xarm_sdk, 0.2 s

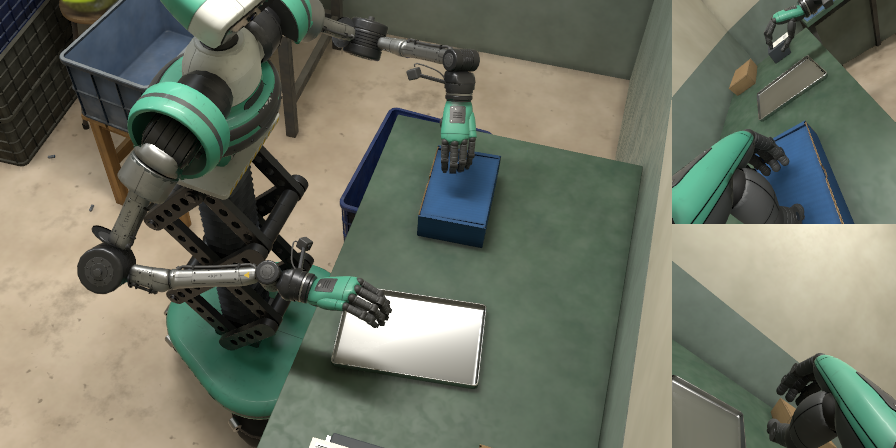R 482 -301 990, 77 2 -64, 64 4 77, 30, tips 15 24 124, 21 69 125, 4 69 125, -12 70 122, -28 72 109. L 476 159 983, 0 -1 -100, -31 95 -1, 49, tips 15 -15 124, 21 -79 126, 4 -79 125, -12 -80 121, -27 -82 109. Base. Camera 808 -1198 2409, -26 58 -77, 92 38 -3
right.set_servo_cartesian([481.5, -300.7, 990.4, 130.0, 1.1, 92.5])
right.set_gripper_position(262)
right.move_thumb(15.2, 24.4, 124.2)
right.move_index(21.2, 69.2, 125.0)
right.move_middle(4.1, 68.9, 125.1)
right.move_ring(-12.4, 69.8, 122.0)
right.move_little(-27.9, 72.1, 109.1)
left.set_servo_cartesian([476.2, 158.6, 983.1, -179.6, -0.1, -162.2])
left.set_gripper_position(437)
left.move_thumb(15.1, -14.6, 124.3)
left.move_index(20.6, -79.0, 125.8)
left.move_middle(3.8, -78.9, 125.2)
left.move_ring(-12.2, -79.7, 121.4)
left.move_little(-27.4, -82.0, 109.1)
base.move(0.0, 0.0, 0.0)

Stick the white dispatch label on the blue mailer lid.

right.set_servo_cartesian([481.4, -301.2, 990.2, 130.0, 1.0, 92.5])
right.set_gripper_position(264)
right.move_thumb(15.3, 25.1, 124.4)
right.move_index(21.2, 69.3, 125.0)
right.move_ring(-12.4, 69.7, 122.0)
right.move_little(-27.9, 71.9, 109.1)
left.set_servo_cartesian([475.9, 157.7, 983.5, -179.6, 0.0, -162.2])
left.move_thumb(14.9, -14.9, 124.3)
left.move_index(20.5, -78.9, 125.8)
left.move_middle(3.7, -79.7, 125.6)
left.move_ring(-12.2, -79.9, 121.4)
left.move_little(-27.5, -82.2, 109.0)
base.move(-10.7, -43.7, 0.1)
